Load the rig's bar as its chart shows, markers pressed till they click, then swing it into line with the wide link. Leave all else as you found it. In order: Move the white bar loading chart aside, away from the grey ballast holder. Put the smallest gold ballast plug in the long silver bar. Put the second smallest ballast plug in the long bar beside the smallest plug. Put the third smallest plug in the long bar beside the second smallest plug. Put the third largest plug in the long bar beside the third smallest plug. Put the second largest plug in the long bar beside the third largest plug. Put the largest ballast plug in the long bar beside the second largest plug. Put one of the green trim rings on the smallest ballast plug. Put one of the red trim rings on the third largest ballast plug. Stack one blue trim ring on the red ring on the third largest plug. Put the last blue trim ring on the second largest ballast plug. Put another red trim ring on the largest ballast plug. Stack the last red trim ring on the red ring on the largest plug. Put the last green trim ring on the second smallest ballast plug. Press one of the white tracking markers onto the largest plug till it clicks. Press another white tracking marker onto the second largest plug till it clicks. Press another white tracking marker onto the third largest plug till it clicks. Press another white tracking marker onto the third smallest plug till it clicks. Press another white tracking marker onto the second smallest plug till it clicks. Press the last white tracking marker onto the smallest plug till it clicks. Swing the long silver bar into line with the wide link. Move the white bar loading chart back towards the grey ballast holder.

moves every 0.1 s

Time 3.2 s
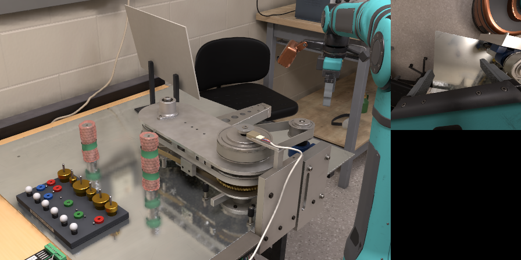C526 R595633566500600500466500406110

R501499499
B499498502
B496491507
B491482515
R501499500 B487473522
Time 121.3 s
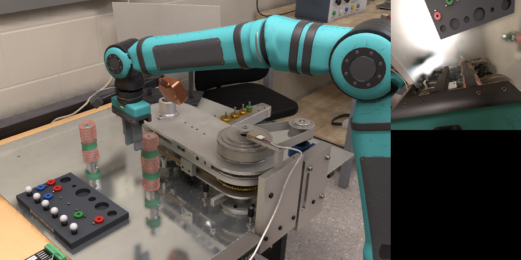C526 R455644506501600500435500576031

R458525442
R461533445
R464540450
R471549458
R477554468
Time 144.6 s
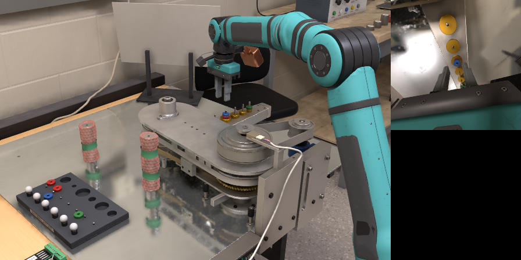C526 R517649607500600500435500576031

R459450465
R452458460
R448466455
R445472453
R444479452
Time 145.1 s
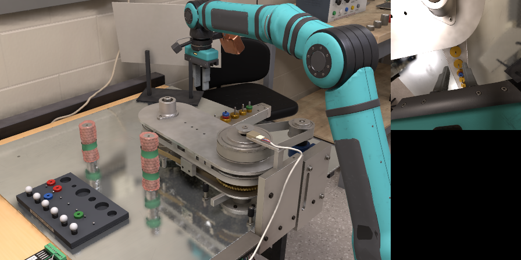C526 R500636593501600500435500576031

R443483451
R443486450
R442489450
R442492450
R441495450
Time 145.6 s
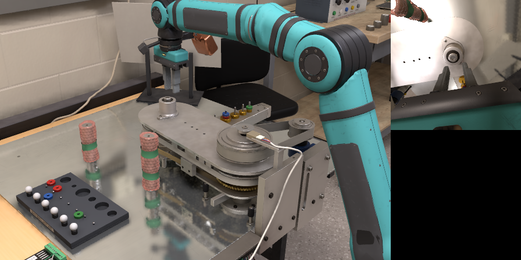C526 R478631574501600500435500576031

R441497450
R441498450
R442498450
R442499450
R442500450
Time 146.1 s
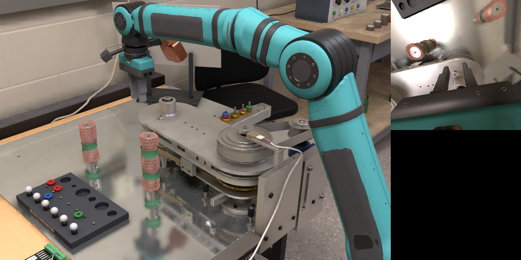C526 R455630555501600500435500576031

R441501450
R441503450
R442506450
R442509450
R443513450
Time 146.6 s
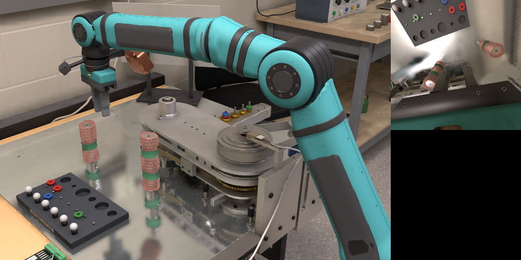C526 R430633533501600500435500576031

R444517451
R445522452
R447528454
R449534456
R453542460
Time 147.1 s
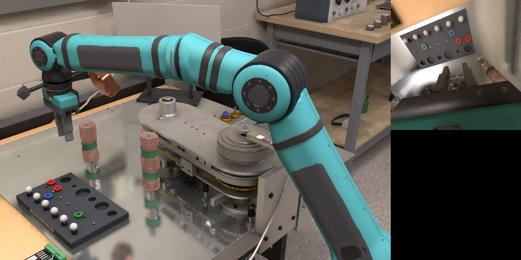C526 R409643515501600500435500576031

R459550465
R467558471
R476562478
R484559485
R491548491
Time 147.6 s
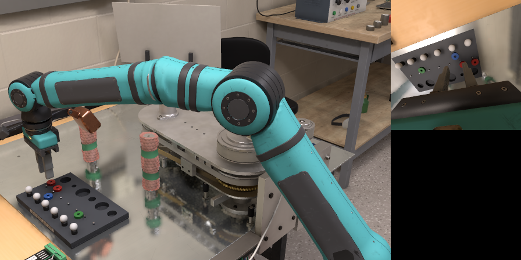C526 R398666506501600500435500576031

R496534495
R499520498500500501500
R501509499
hold
hold
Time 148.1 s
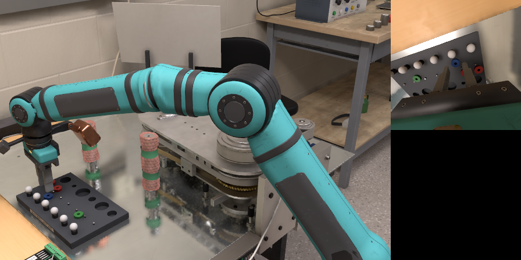C526 R397673505500600500435500576031

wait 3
R501501499
R501505499
R501512499
R501518499
R502518499
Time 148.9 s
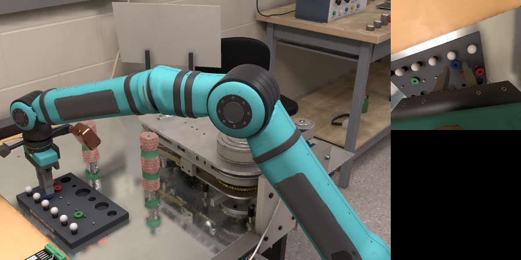C526 R397676505500600500435500576031

R501515499
R501509499
hold
hold
R501500500
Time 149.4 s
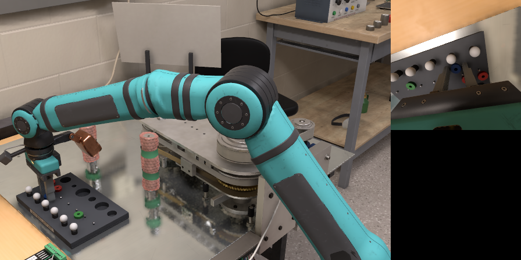C526 R397681505500600500435500576031

R501499500500500500469
hold
hold
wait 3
R501496499
R501491499
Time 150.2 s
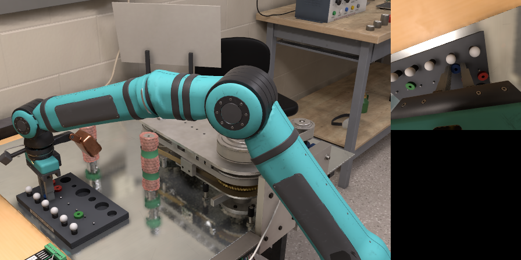C526 R397681505500600500435500576023

R502476500
R503460501
R507443504
R512433508
R519428514
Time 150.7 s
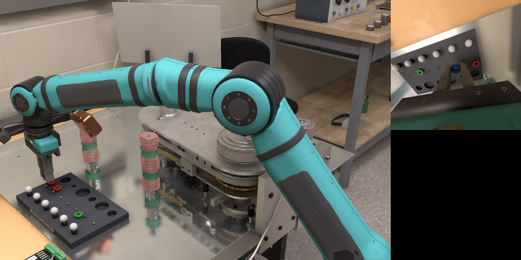C526 R399664506500600500435500576023

R526429520
R533434527
R540440532
R546449536
R551455540
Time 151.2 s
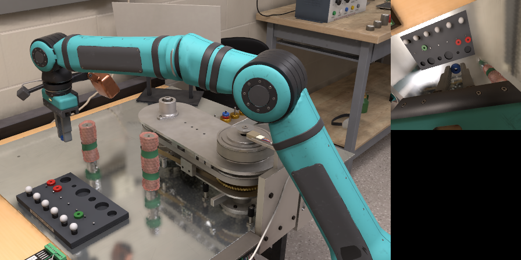C526 R412641518500600500435500576023

R555463543
R557469545
R559475547
R560480547
R561484548
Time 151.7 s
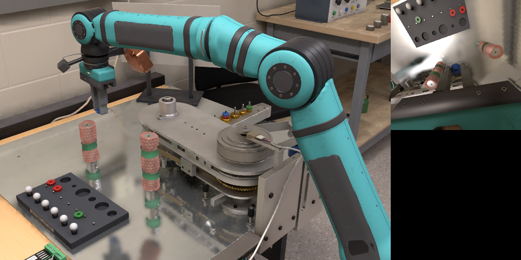C526 R434630536500600499435500576023

R561488548
R562491549
R562495549
R562497549
R562499549
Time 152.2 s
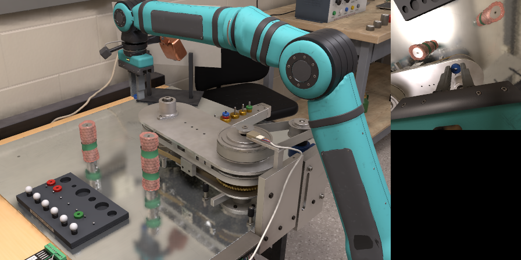C526 R457628556500600499435500576023

R562501549
R562503549
R562505549
R562507549
R561511549
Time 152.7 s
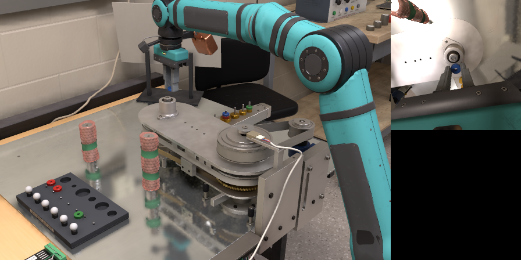C526 R480630575500600499435500576023

R560514548
R559520547
R558525546
R555533543
R550541540
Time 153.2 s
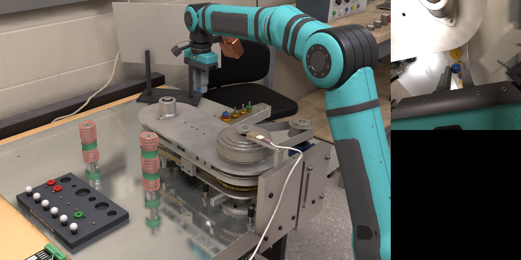C526 R500638592500600499435500576023

R542549532
R533555525
R521550515
R512541508
R506526503
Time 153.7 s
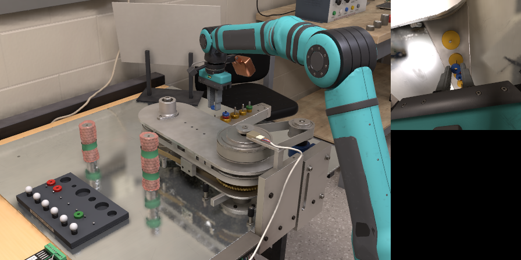C526 R512659602500600500435500576023

R503514501
R502506500
hold
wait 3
R501499499
R501500499
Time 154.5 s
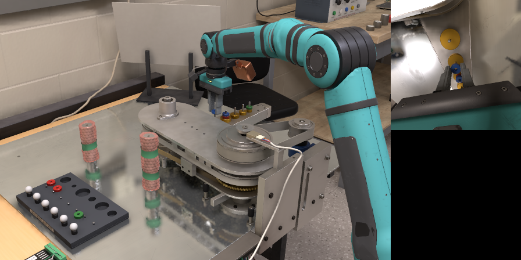C526 R512662603500600500435500576023

R501501499
R501503499
R501504499
R501505499
R501506500
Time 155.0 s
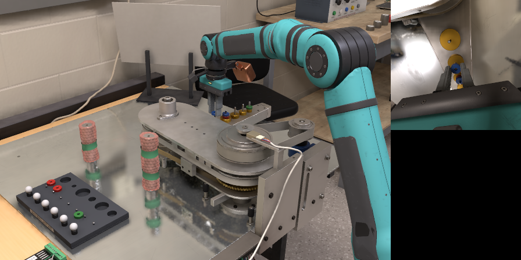C526 R512663602500600500435500576023

R501506500
R501506500
R501506499
R501505499
R501506499
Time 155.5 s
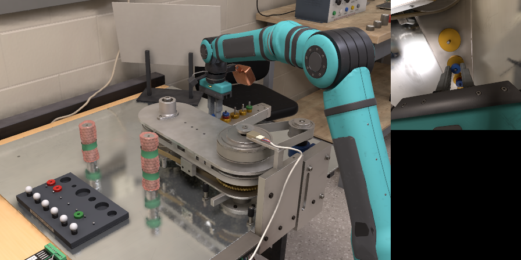C526 R512666602500600500435500576023

R501505499
R501506499
R501505499
R501505500
R501504500
